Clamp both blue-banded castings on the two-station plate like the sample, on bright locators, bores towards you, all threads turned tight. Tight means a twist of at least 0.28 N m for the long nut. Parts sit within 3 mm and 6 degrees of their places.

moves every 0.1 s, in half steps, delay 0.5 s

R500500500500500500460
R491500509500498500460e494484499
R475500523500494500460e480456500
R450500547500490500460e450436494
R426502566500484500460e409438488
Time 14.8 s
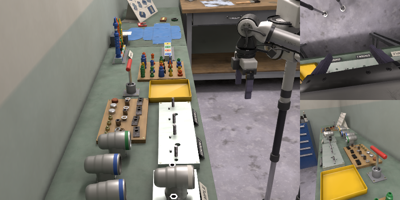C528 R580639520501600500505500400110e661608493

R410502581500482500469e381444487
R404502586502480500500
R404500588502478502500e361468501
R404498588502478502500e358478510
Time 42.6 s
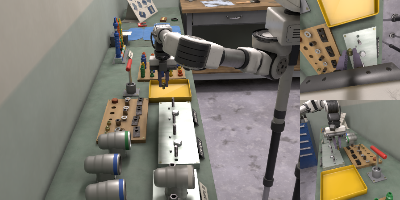C528 R515661578499600499600501497016e530590491

hold
hold
R500506500
R498512500
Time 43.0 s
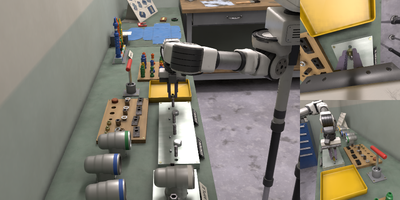C528 R520676580500600500600500497016e527596493

R498516500
R498516500
R500516502
R500514502
R500512500
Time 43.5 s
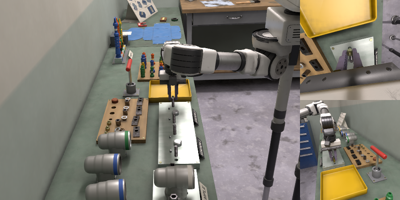C528 R520678580500600500600500497016e527596493

R500510500
hold
hold
hold
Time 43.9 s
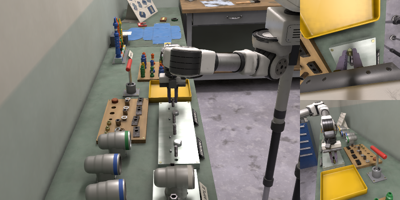C528 R520681580500600499600500497016e526598494

R500500500500500500515
hold
hold
hold
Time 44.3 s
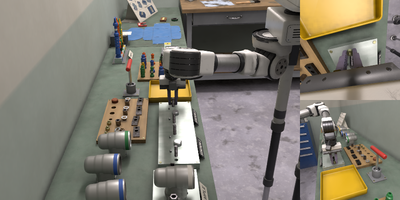C528 R520683580500600499600500497016e526599494

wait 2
R500486500
R500464500
R489436493500498500500
R468412482500492500500
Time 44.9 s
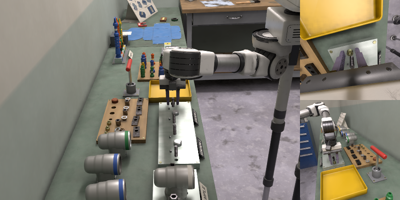C528 R520683580500600500600500497031e526599494

R439410467500486500500
R411432454500480500500
R390460443500476500500
R380480438500474500500
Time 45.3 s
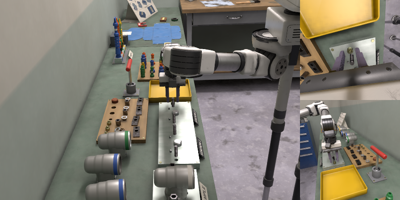C528 R519676580500600500600500497031e527595492

R378492438500472500500
R376502436500472500500
R376512436500472500500
R378518436500474502500
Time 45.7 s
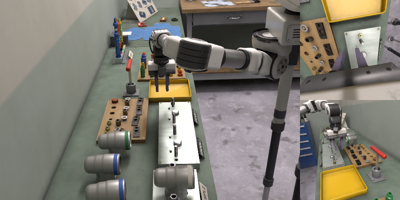C528 R502661571500600500599500510031e532590487

R382530440500474502500
R387544445500476502500
R412556456500480502500
R449558474500488502500
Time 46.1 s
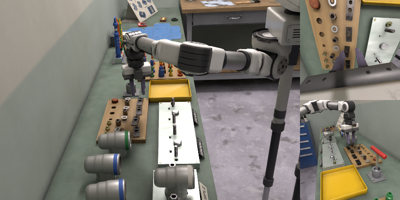C528 R474661556501600500595499532031e531593486

R479546490
hold
R498506502
R500500502
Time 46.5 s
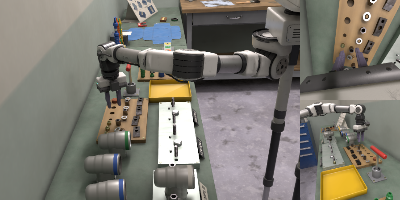C528 R455669546501600500589499545031e526601491

hold
hold
R500510500
R500522502
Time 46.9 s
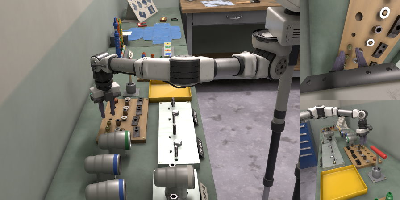C528 R453675545500600500588499547031e525604492

R500536502
R500542500
R500538500
R500528500
R500516500
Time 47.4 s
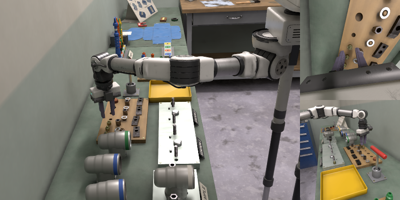C528 R453677545500600500588500547031e525605492

hold
hold
R500498500500500500469
hold
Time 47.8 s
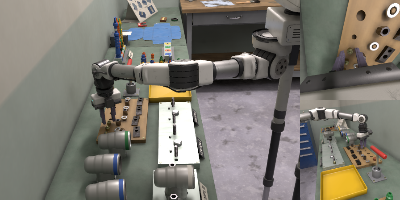C528 R453684545500600500588500547031e524609492

hold
hold
hold
hold
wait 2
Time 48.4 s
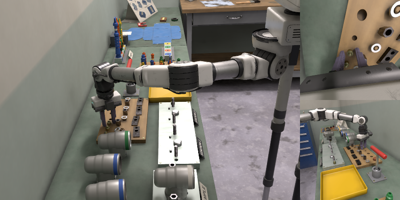C528 R453685545500600500588500547031e524609492

R502478500
R506450499
R527422497500506500500
R553412492500512500500
R590426486498520500500
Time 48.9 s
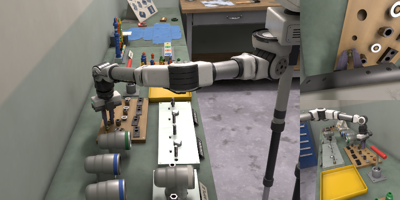C528 R453685545500600500588500547016e524609492

R617446483498526500500
R631460482500530498500
R631462480500530498500
R631464480500530498500
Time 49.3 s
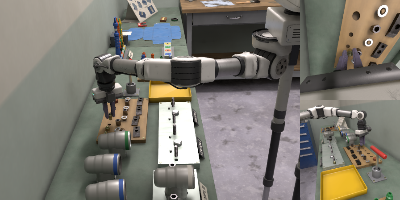C528 R458671545500600500590500543016e528601488

R633470481500530498500
R633490481500530498500
R627516482498528498500
R602558487498522498500
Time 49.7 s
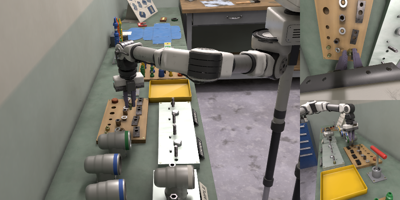C528 R483661541499600500597501525016e542592473

R570590490500516498500
R537592494
R514568498
R504536500500502500500
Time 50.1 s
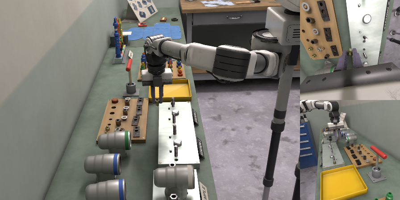C528 R509658537499600500600501505016e558588461

hold
hold
hold
R498506502
